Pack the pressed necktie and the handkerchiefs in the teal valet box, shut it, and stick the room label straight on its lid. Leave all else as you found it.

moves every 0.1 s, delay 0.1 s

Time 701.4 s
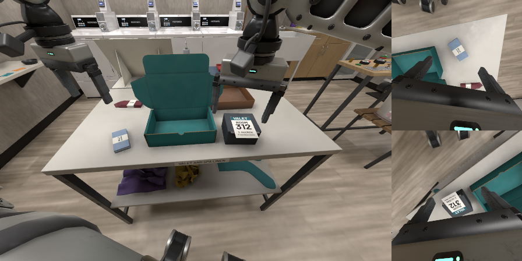C544 R527552315500600500405500531110e586512277 L427549330500600500405500531110e386500271

hold
B500500498
B499500491
B497500482
B496500473
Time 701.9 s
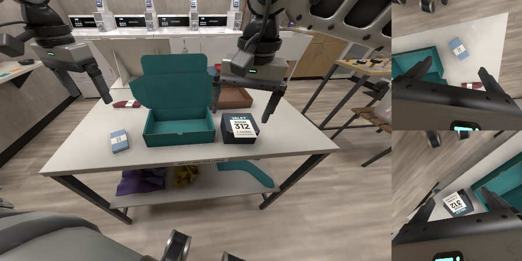C544 R527552315500600500405500531110e586512278 L427549330500600500405500531110e385500270

L501500500 B495500464
R501500500 B494500456
B493500449
B493501442
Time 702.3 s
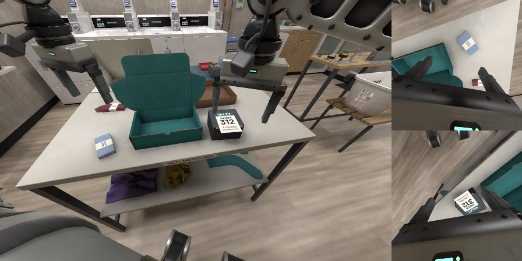C544 R527552315500600500405500531110e585512279 L427549330500600500405500531110e385500269

B492501436
L501500501 B491501431
B490500427
R501500499 B490500423
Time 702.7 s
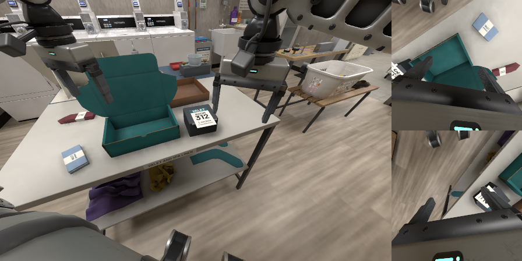C544 R527552314500600500405500531110e585512280 L427549330500600500405500531110e385499269

B489501421
B489501420
B489501419
B490501420
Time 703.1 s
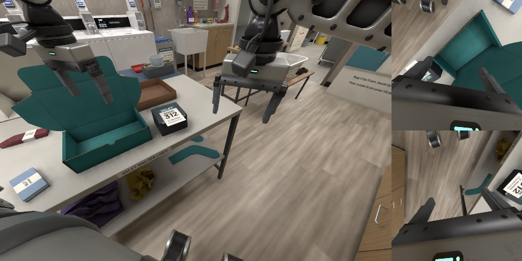C544 R527552314500600500405500531110e585512280 L427549330500600500405500531110e385499268

B490501422
B490501424
B490500428
B491500433
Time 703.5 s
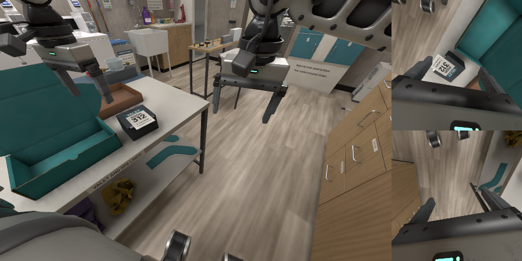C544 R527552314500600500405500531110e585512280 L427549330500600500405500531110e385499269

B492501438
R499500501 L499500500 B493501444
B493500451
B494500459
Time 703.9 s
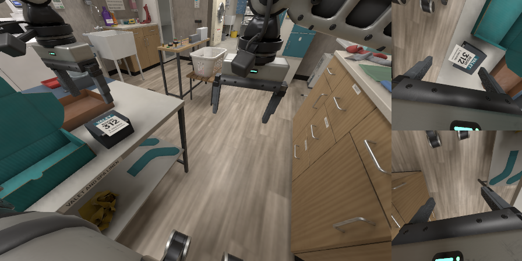C544 R527552314500600500405500531110e586512279 L427549330500600500405500531110e385499269

B496500468
L499500500 B497500476
B498500485
R499500500 L499500499 B499500493
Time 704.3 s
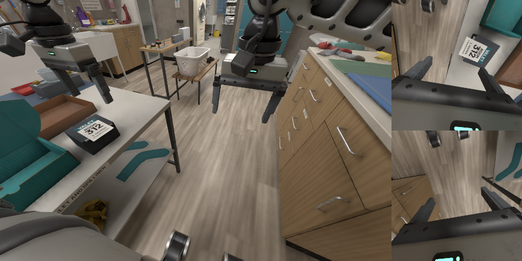C544 R527552315500600500405500531110e586512277 L427548330500600500405500531110e386499270

hold
hold
hold
hold
B497500502
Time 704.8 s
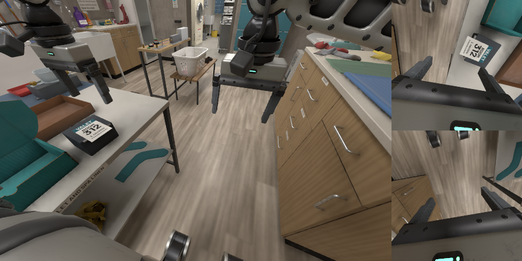C544 R527552315500600500405500531110e586512277 L427549330500600500405500531110e386500271

B489500510
B476500521
L498499498 B462499531
R498499498 B451498540
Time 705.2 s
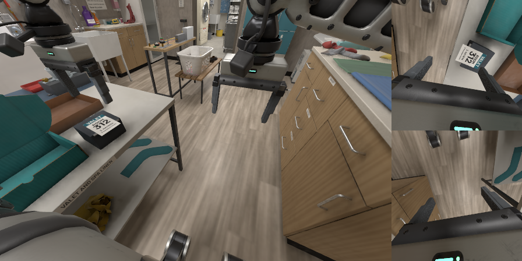C544 R527552315500600500405500531110e588512277 L427549330500600500405500531110e387500274

B443497547
B440497551
B439497551
L500500500 B442498549
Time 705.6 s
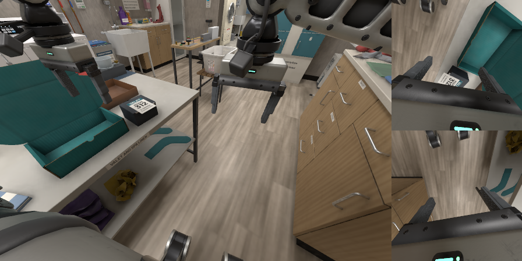C544 R527552315500600500405500531110e589512278 L427548330500600500405500531110e388500276

B448498544
B457498537
B468499527
B481500517
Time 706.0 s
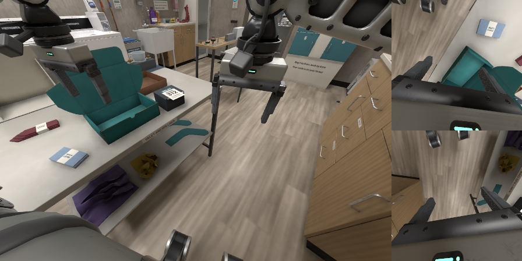C544 R527552315500600500405500531110e587512278 L427548330500600500405500531110e387500274

R502501502 L502501502
R502501502
hold
hold
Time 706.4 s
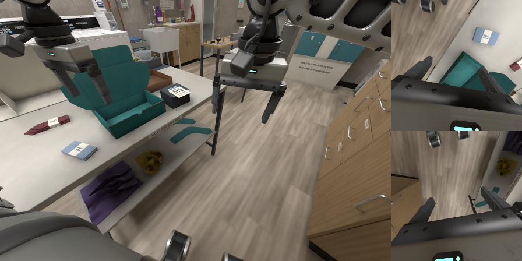C544 R527552315500600500405500531110e586512277 L427549330500600500405500531110e385500270

hold
hold
hold
B502500504
B506500512
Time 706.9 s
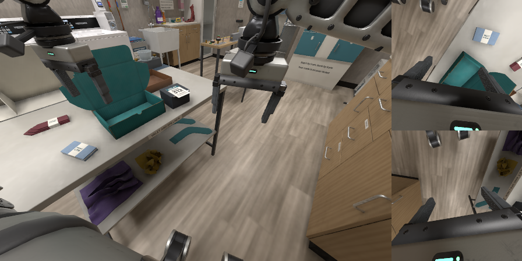C544 R527552315500600500405500531110e586512277 L427549330500600500405500531110e386500271

B512500523
B517501534
L499500500 B522501544
R499500501 B527501553
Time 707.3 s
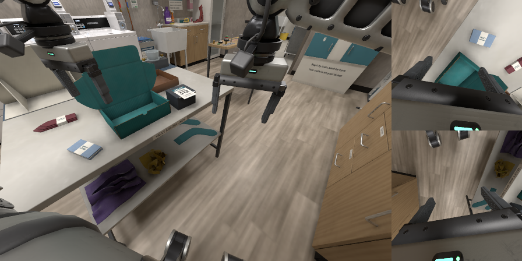C544 R527552315500600500405500531110e586513277 L427549330500600500405500531110e386500271

B531501561
B534502567
R499500500 B536503572
L499500500 B538503576
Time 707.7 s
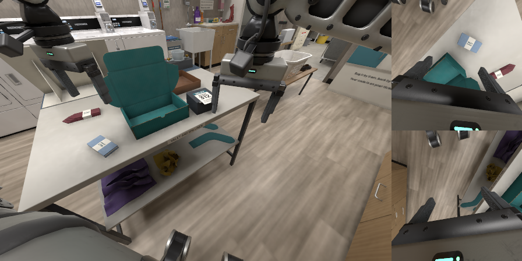C544 R527552315500600500405500531110e586512277 L427548330500600500405500531110e385500271

B539503578
B539503578
B538503577
B536502574
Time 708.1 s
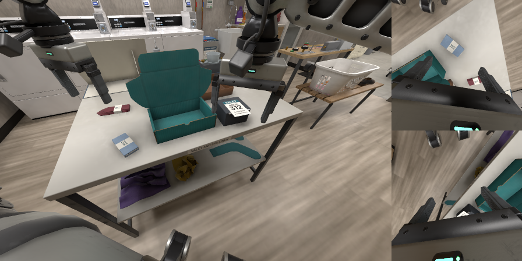C544 R526552315500600500405500531110e586512277 L426548330500600500405500531110e385500271

B534502570
B532502564
B529502556
B524501548
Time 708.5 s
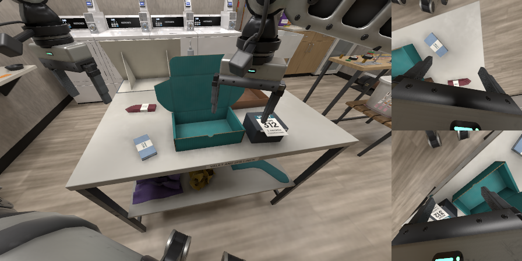C544 R526552315500600500405500531110e586512277 L426548330500600500405500531110e385500271

B519501539
R501500499 L501500499 B514500529
B509500517
L502500500 B504500507
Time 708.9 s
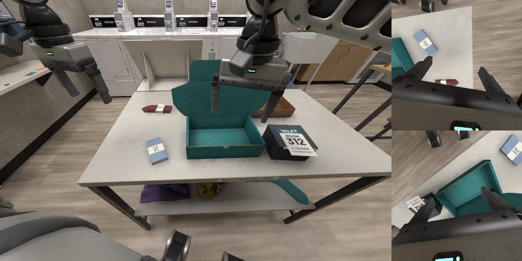C544 R527552315500600500405500531110e586512277 L427549330500600500405500531110e386500271

hold
hold
hold
hold
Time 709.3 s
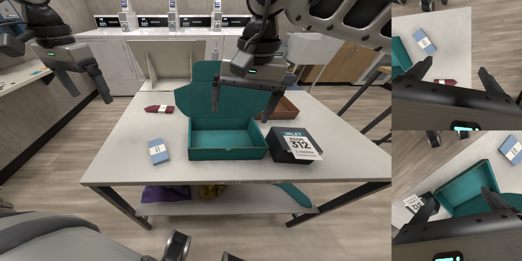C544 R527552315500600500405500531110e586513277 L427549330500600500405500531110e386500271

hold
L499500502501500500500
L497501505502500500500
L494502510505501499500
L490502516508501499500e496505496
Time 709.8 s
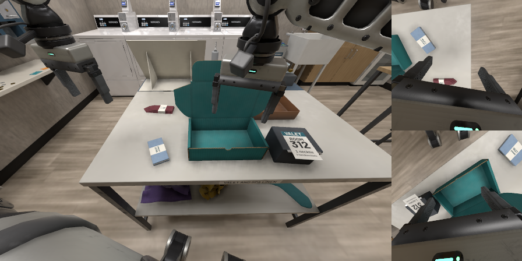C544 R527552315500600500405500531110e586513277 L426549331500600502405499531110e385500271

L487502522510501499500e496505495
L483502527513502499500e495508495
L479503532515504500500e493512495
L475502536517505502500e492514495
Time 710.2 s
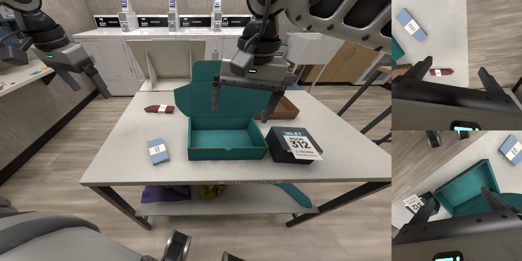C544 R527552315500600500405500531110e586513277 L419550342502598519406495534110e383503269

L471502539519505503500e492517495
L469501541521506505500
L467500543522508508500
L467499544523510511500e494521500
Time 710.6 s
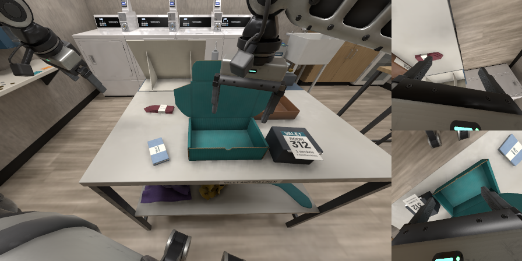C544 R527552315500600500405500531110e586513277 L407551359500588547410479539110e380510267

L468498544523511514500e494525501
L471496544523513518500e496525504
L476495544523515522500e498525507
L484493543523516526500e500523510
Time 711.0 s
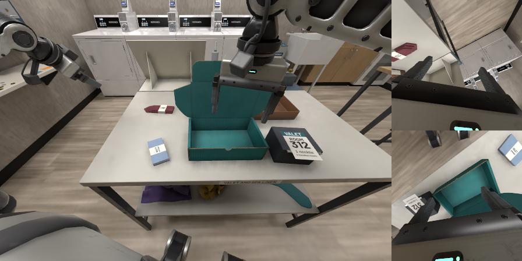C544 R527552315500600500405500531110e586513277 L393550378493567574427446542110e378521268

L494490542523518529500e501520512
L504488540522520533500e504518515
L515488537521521536500e506518518
Re500500499 L526490534520522539500e508515520
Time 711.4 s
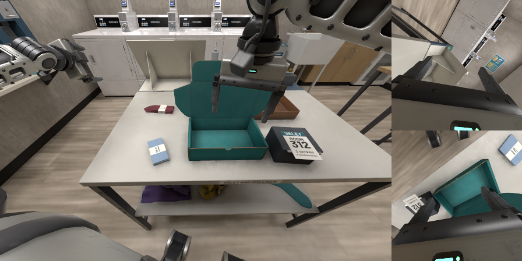C544 R527552315500600500405500531110e586513277 L392545396494535593472410532110e379530274

L536492531519523541500e509512522
L546493528519526546500e512509525
L550503522517525546500e513506525
L550510516516525546500
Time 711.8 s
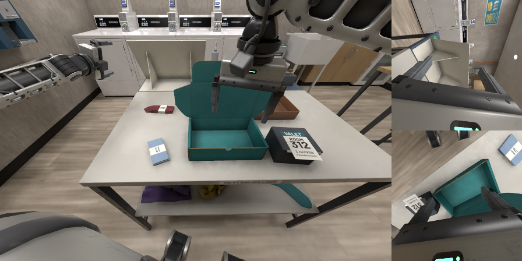C544 R527552315500600500405500531110e586513277 L408543409515511598540408504110e383536283

L551516511515526546500
L548521506514526546500
L544527500513526545500
L538529496513526544500e515494519
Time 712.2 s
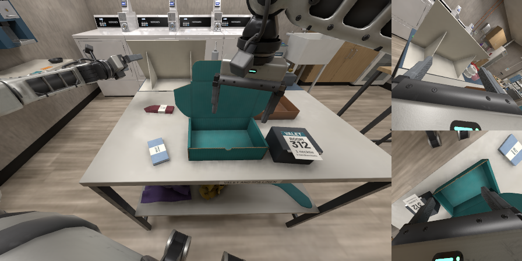C544 R527552315500600500405500531110e586512277 L430550413546511588583458462110e390535293

L531530493512526542500e515490518
Re500501500 L522528491510525540500e515488515
L514528489508524538500e514487513
L505525489507523535500e513487511
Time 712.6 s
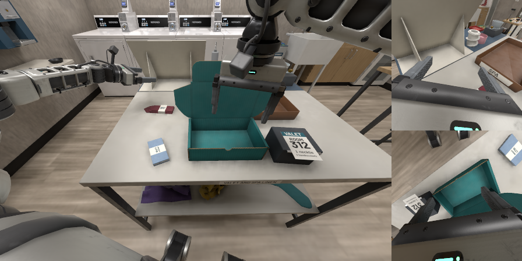C544 R527552315500600500405500531110e586512277 L442563410563533570568518429110e396532301

L499521489505521531500e512488510
L493518490504519528500e511489508
L490514491503516525500e509489507
L488510493501514521500e510490506
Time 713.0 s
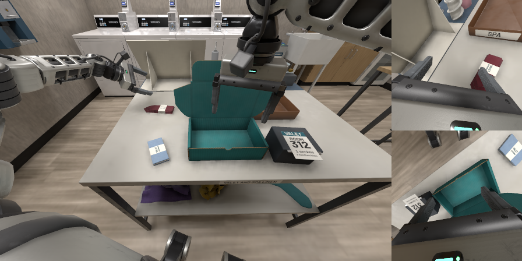C544 R527552315500600500405500531110e586512277 L441572405561558553528548417110e401526305

L488507494501511517500
L490506495500508514500
L492503496500506510500
L495501498500504505500
